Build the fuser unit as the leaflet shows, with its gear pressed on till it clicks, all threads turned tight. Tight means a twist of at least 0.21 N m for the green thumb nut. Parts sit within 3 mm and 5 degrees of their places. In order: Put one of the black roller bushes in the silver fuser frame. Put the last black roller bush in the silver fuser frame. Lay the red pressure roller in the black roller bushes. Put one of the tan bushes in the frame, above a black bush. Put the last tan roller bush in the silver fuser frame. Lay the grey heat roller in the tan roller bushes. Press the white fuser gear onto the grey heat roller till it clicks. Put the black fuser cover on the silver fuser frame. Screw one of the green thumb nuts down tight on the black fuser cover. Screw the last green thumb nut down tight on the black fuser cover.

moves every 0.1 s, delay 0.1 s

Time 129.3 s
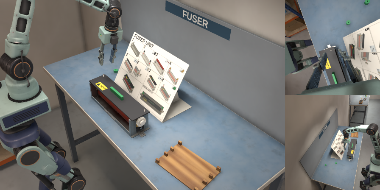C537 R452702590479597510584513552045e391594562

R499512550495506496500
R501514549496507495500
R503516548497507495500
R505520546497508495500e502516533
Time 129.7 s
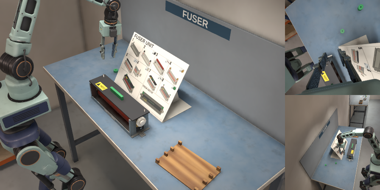C537 R452708612486599503590512543045e392598573

R506525544498510495500e502520535
R507530540498510494500
R508535532498510494500
R507538526499510495500
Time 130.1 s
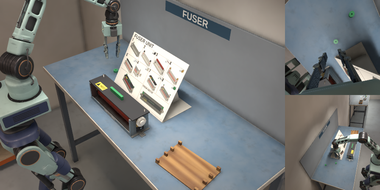C537 R455720631494600499595506529045e394607588

R505534516500509496500
R503528508501507497500
R502520502501505498500
R501514500500503498500
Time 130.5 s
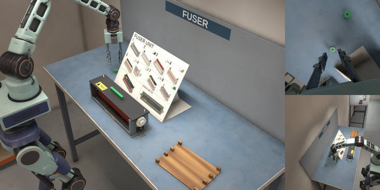C537 R457734637498600499599502517045e396616597

R500507500
hold
hold
hold
R500509500
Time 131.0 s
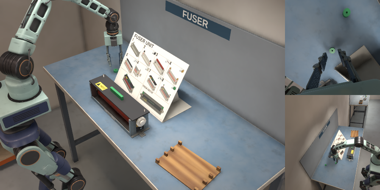C537 R457736637500600499599500515045e396617599

R500518500
R500521500
R499519500501499500500
R499515500
